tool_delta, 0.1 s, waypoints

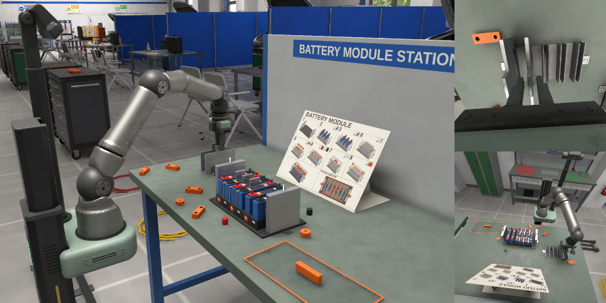R -40 520 1675, 0 100 0, 53 0 -85, 20. Base. Camera 634, -1 31 95, 100 2 0

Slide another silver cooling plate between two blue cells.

R500500500499500500480
